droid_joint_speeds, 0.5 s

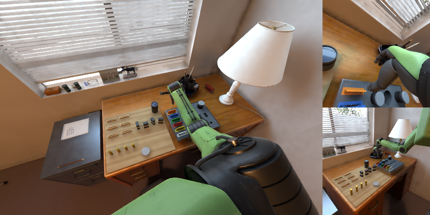R joints 27 21 70 -68 23, 603 -395 153, -9 -8 -99, 86 -50 -4, 68, tips 15 5 124, 24 88 126, 6 88 125, -10 41 66. Torso joints 824. Base. Head -28 52. Camera 116 -36 812, 54 -29 -79, -47 -88 0

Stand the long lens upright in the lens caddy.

[0.13, -0.33, -0.16, 0.23, -0.59, 0.29, 0.000, 0.000, 0.000, 0.000, 0.000, 0.000, 0.000, 0.000, 0.000, 0.000, 0.000, 0.000, 0.000, 0.000, 0.000, 0.000, 0.00, 0.00]
